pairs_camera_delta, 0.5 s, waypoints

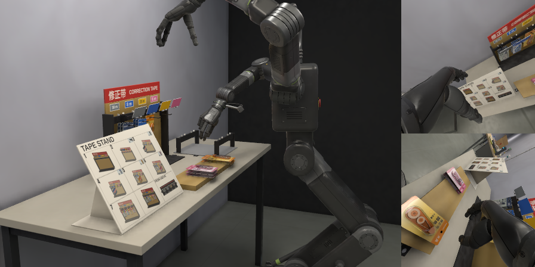R 25 12 2020, -33 88 33, -40 18 -90, 49, tips 15 15 124, 24 79 126, 7 79 125, -10 40 66, -21 39 59. L -74 -304 1421, 1 98 20, 97 4 -26, 96, tips 15 12 123, 21 -106 124, 4 -106 125, -13 -107 122, -28 -104 102. Base. Camera 542, -1 -98 -19

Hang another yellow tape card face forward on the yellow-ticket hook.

R: position x=+75 y=+36 z=+1 rotation rx=-10.6 ry=+12.5 rz=-17.0 thumb thumb_x=+0 thumb_y=+0 thumb_z=+0 index index_x=+0 index_y=+0 index_z=+0 middle middle_x=+0 middle_y=+0 middle_z=+0 little little_x=-1 little_y=+0 little_z=-1 | L: position x=+0 y=-1 z=+0 rotation rx=+0.0 ry=+0.0 rz=+0.1 | base forward=+0 left=+0 turn_left=+0.0
